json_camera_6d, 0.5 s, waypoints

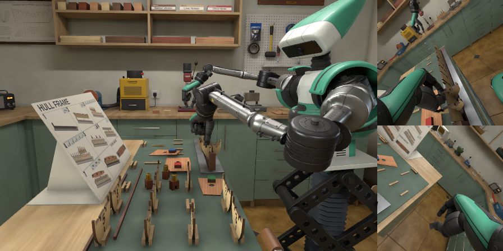R 5 -114 1417, -1 98 20, -98 4 -20, 5, tips 15 33 124, 16 61 125, 6 43 74, -10 40 66, -22 39 60. L 63 61 923, 2 96 28, 14 28 -95, 0, tips 15 -35 124, 16 -55 126, 6 -45 63, -10 -43 56, -22 -41 51. Base. Camera 335, 1 -98 -19
{"right": {"position": [0.005, -0.114, 1.417], "rotation": [0.208, 0.193, -0.959, -0.978, 0.036, -0.205], "gripper": 0.005, "thumb": [0.015, 0.033, 0.124], "index": [0.016, 0.061, 0.125], "middle": [0.006, 0.043, 0.074], "ring": [-0.010, 0.040, 0.066], "little": [-0.022, 0.039, 0.060]}, "left": {"position": [0.063, 0.061, 0.923], "rotation": [0.989, -0.061, 0.133, 0.145, 0.275, -0.950], "gripper": 0.000, "thumb": [0.015, -0.035, 0.124], "index": [0.016, -0.055, 0.126], "middle": [0.006, -0.045, 0.063], "ring": [-0.010, -0.043, 0.056], "little": [-0.022, -0.041, 0.051]}, "base": [0.000, 0.000, 0.000]}

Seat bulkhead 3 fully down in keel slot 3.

{"right": {"position": [0.005, -0.114, 1.417], "rotation": [0.208, 0.193, -0.959, -0.978, 0.036, -0.205], "gripper": 0.005, "thumb": [0.015, 0.032, 0.124], "index": [0.015, 0.061, 0.125], "middle": [0.006, 0.044, 0.074], "ring": [-0.010, 0.040, 0.066], "little": [-0.021, 0.039, 0.060]}, "left": {"position": [0.063, 0.060, 0.923], "rotation": [0.989, -0.061, 0.134, 0.145, 0.276, -0.950], "gripper": 0.004, "thumb": [0.015, -0.033, 0.124], "index": [0.015, -0.061, 0.125], "middle": [0.006, -0.044, 0.072], "ring": [-0.010, -0.041, 0.064], "little": [-0.021, -0.039, 0.057]}, "base": [0.000, 0.000, 0.000]}
